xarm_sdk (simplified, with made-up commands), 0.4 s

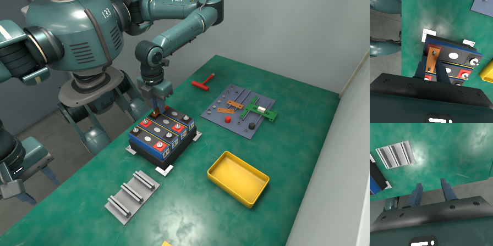R 400 -372 992, 0 0 -100, 8 -100 0, 46. L 349 26 918, -1 0 -100, 100 9 -1, 23. Base. Camera 791 -312 1425, -47 49 -73, 76 65 -4
right.set_servo_cartesian([400.2, -371.7, 991.5, 179.8, 0.0, 4.8])
right.set_gripper_position(354)
left.set_servo_cartesian([349.1, 26.0, 918.4, -179.3, -0.3, 94.9])
left.set_gripper_position(179)
base.move(0.0, 0.0, 0.0)

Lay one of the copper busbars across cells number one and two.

right.set_servo_cartesian([400.1, -371.7, 991.5, 179.8, 0.0, 4.8])
left.set_servo_cartesian([349.1, 26.0, 918.4, -178.9, 0.0, 94.9])
left.set_gripper_position(295)
